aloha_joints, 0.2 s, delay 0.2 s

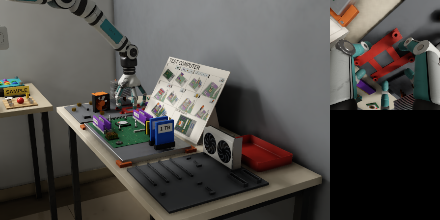R joints -4 85 48 0 46 -75, 735 50 37, 0 0 -100, 18 98 0, 98, tips 0 -57 147, 54 -18 146, 33 46 147, -33 46 147, -54 -18 147. Torso joints 862. Base. Camera -214 -1485 555, 58 76 -29, 80 -60 0
[-0.072, 1.486, 0.845, 0.003, 0.808, -1.316, 0.62, 0.000, -0.057, 0.147, 0.054, -0.018, 0.146, 0.033, 0.046, 0.147, -0.033, 0.046, 0.147, -0.054, -0.018, 0.147, 0.862, 0.000, 0.000, 0.000]

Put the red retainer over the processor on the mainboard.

[-0.072, 1.527, 0.802, 0.003, 0.811, -1.316, 0.62, 0.000, -0.058, 0.147, 0.055, -0.018, 0.146, 0.034, 0.046, 0.147, -0.034, 0.046, 0.147, -0.054, -0.018, 0.147, 0.862, 0.000, 0.000, 0.000]
